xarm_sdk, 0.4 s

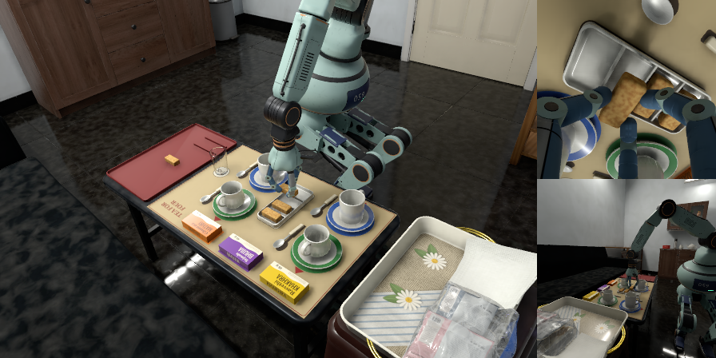R 124 -510 492, 0 -1 -100, 1 -100 1, 30, tips 0 -25 147, 18 13 146, -18 13 146. Base. Camera 741 -1175 1240, -57 55 -62, 74 67 -8
arm.set_servo_cartesian([124.4, -509.9, 491.9, 179.5, 0.3, 0.8])
arm.set_gripper_position(178)
arm.move_thumb(0.0, -24.7, 147.5)
arm.move_index(18.0, 12.9, 146.1)
arm.move_middle(-17.7, 12.9, 146.1)
base.move(0.0, 0.0, 0.0)

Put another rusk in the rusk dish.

arm.set_servo_cartesian([131.0, -508.4, 461.3, 179.4, -0.1, 0.8])
arm.set_gripper_position(90)
arm.move_thumb(0.0, -16.2, 145.1)
arm.move_index(13.4, 7.5, 143.7)
arm.move_middle(-12.8, 7.1, 143.6)
base.move(0.1, -0.1, 0.0)
